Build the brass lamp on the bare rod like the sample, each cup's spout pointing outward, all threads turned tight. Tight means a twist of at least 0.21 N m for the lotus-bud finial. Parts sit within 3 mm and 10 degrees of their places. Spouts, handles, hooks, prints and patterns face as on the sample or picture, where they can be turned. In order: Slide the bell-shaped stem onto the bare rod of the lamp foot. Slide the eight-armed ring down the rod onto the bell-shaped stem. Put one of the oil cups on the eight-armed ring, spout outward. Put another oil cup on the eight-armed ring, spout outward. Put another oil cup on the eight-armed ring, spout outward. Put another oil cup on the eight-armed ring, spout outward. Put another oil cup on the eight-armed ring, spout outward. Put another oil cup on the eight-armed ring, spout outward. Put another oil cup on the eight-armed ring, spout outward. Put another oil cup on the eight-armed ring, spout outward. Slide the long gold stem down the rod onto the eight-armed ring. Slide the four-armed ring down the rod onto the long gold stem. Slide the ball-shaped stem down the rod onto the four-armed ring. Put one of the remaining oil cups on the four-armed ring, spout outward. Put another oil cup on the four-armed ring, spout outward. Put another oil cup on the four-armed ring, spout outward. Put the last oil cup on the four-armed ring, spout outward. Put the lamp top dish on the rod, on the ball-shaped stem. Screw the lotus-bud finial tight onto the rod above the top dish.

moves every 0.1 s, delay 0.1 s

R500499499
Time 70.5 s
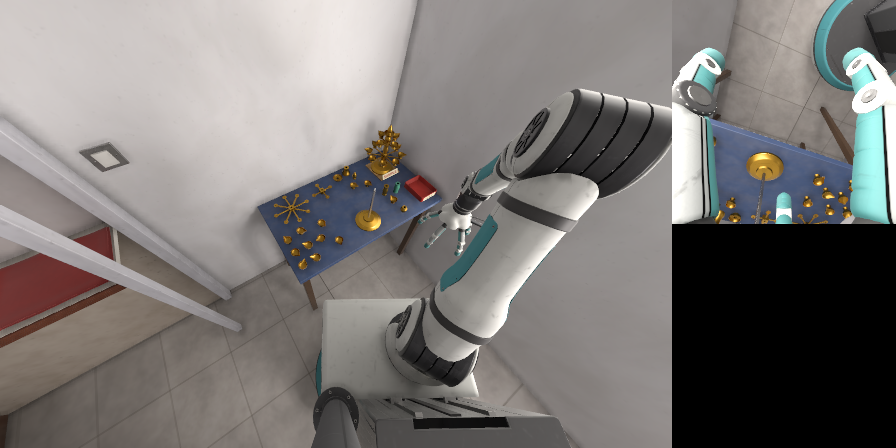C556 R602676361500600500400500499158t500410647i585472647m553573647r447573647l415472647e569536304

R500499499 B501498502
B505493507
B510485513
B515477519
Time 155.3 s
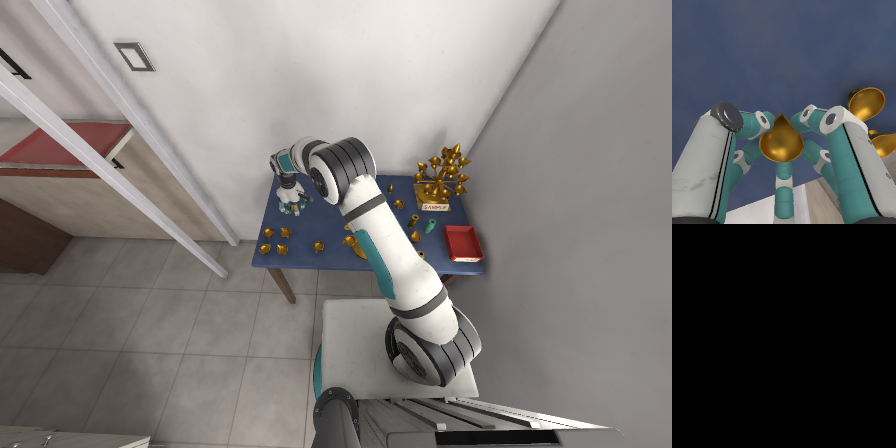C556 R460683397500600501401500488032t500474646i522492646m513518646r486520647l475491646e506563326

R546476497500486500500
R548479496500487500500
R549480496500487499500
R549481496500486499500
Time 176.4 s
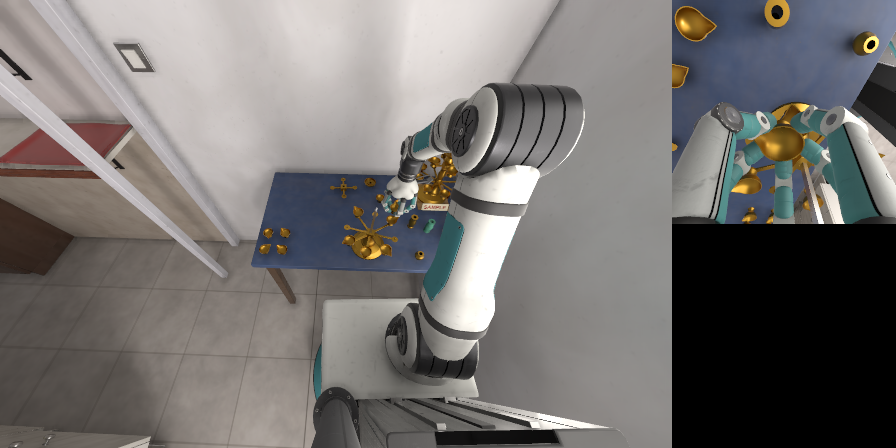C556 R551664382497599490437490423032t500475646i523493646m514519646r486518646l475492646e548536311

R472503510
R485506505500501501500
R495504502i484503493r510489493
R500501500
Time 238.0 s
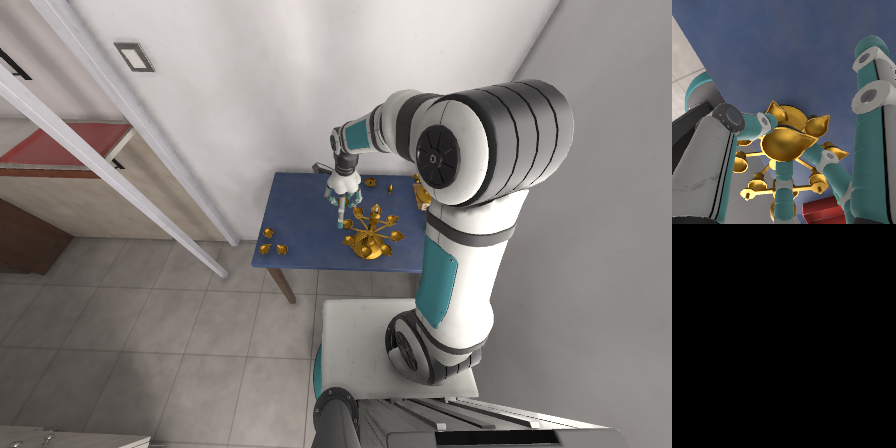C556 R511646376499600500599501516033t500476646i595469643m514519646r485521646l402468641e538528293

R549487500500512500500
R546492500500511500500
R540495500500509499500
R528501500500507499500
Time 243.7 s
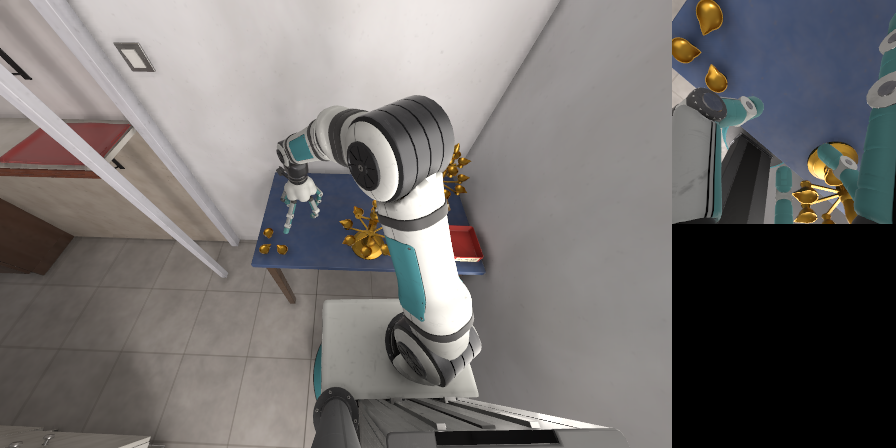C556 R466660375500600499599499487072t500456646i613463629m526535646r474535646l387463629e515541307

R457523498501503501500
R457523498501503501500
R457524498500503501500
R457525498500504501500
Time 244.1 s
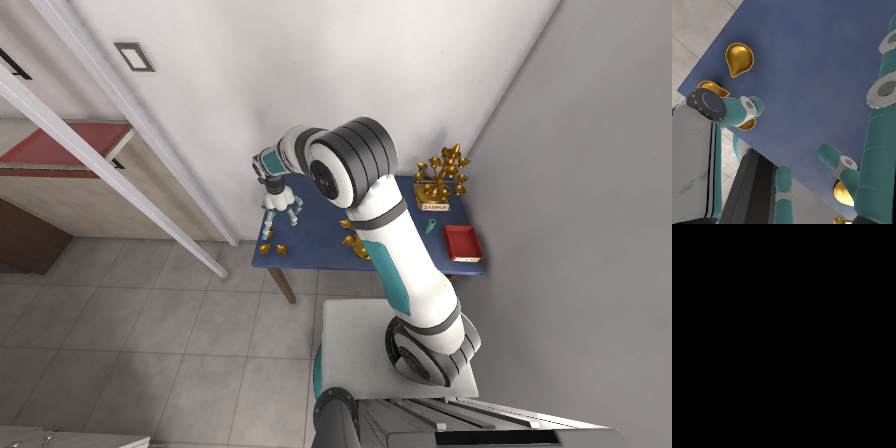C556 R447671375500600499598500482072t500456646i613463629m526535646r474535646l387463629e503552312

R460527498501504501500
R466528498501503501500
R474528498501502501500
R485522499501502501500
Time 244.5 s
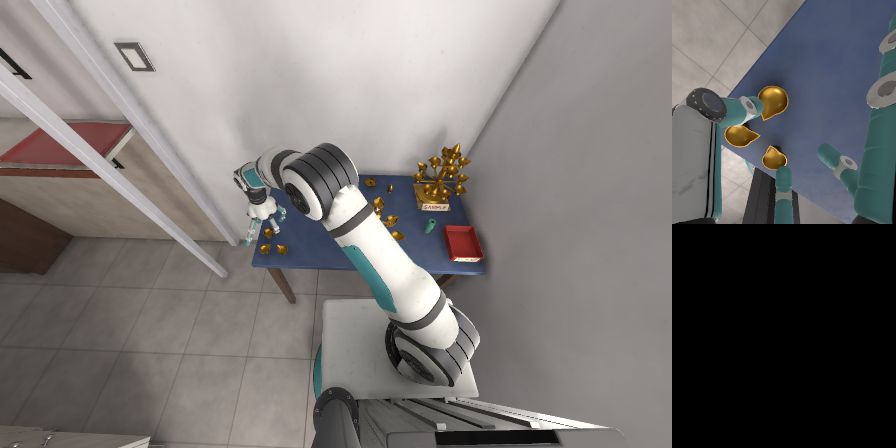C556 R431684374500600500597500477072t500456646i613463629m526535646r474535646l387463629e493565315

R494516499
R500507499
R501501499
hold
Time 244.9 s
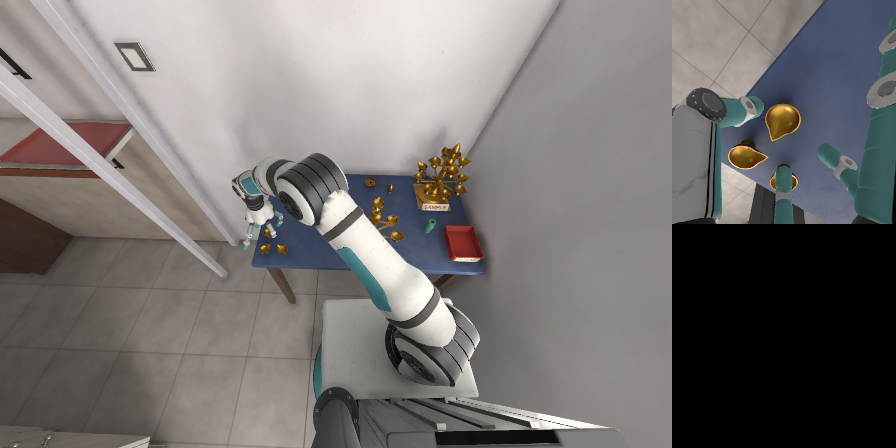C556 R429689374499600500597501476072t500456646i613463629m526535646r474535646l387463629e491568316

R501499499
R501500499t500501500m499499500r501499500
R501505500t500504500m497496500r503496500
R500511501
R500516501t500504500m497496500r503496500
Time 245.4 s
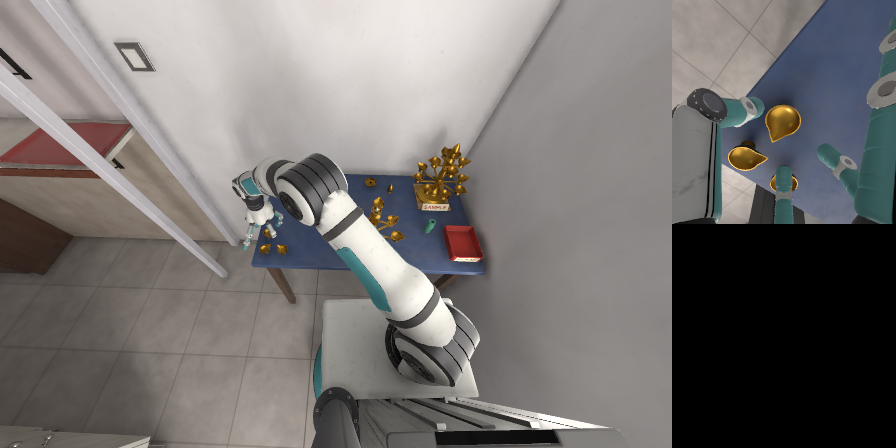C556 R429691375499600500597501476067t500459646i613463629m524533646r476533646l387463629e490570317

R499516500500500499500t500504500m497496500r503496500
R500514499t500504500m497496500
R501510499t500504500m497496500r503496500
R501505499t500504500m497496500r503496500
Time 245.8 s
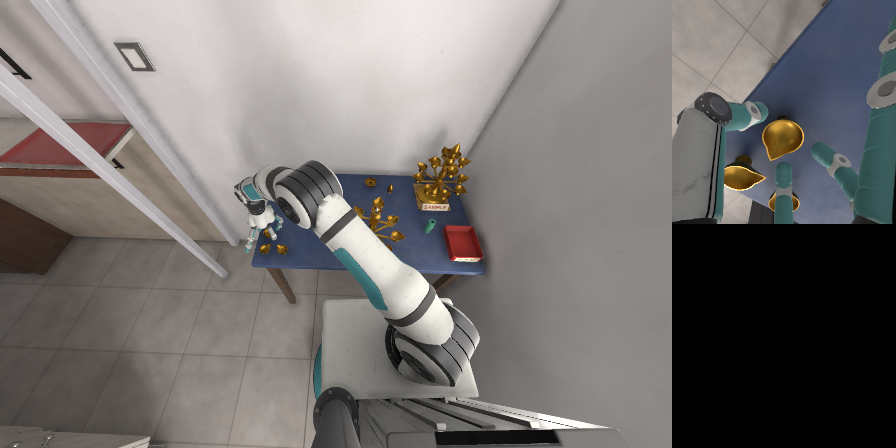C556 R429698375501600500597499476056t500464646i613463629m521529646r479529646l387463629e488574319

Rt500504500m497496500
Rt500504500m497496500r503496500
Rt500504500m497496500r503496500
Rt500504500m497496500r503496500
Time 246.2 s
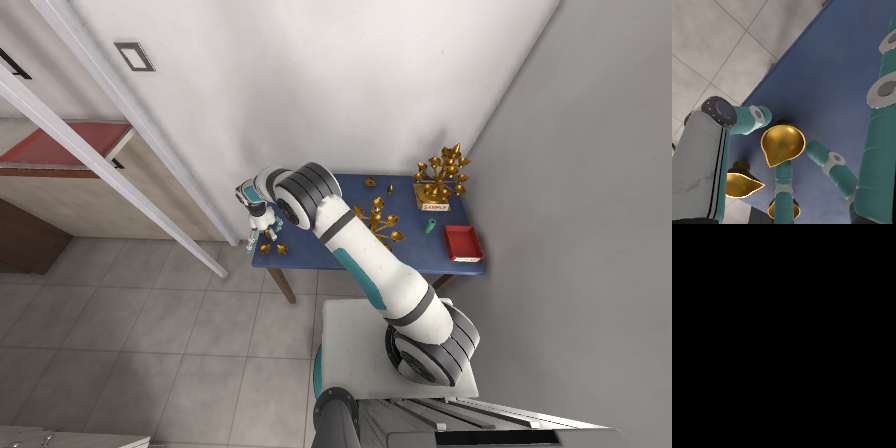C556 R429699375501600500597500476045t500469646i613463629m518524647r482525646l387463629e488575319

Rt500504500m497496500r503496500
Rt500504500m497496500r503496500
Rt500504500m497496500r503496500
Rt500501500m499499500r501499500
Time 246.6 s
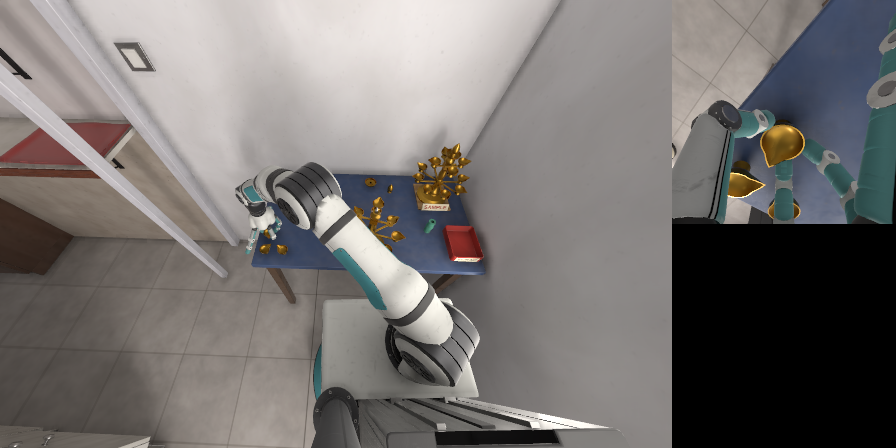C556 R429699375500600500597500476036t500473647i613463629m515520647r485521647l387463629e488575319

Rt500504498i499500501m497497498r502497498l501500501
Rt500508496i496501504m495494496r505494496l504501504
Rt500511495i493503506m494492495r506492495l507502506
R501497500i493503506l507502506
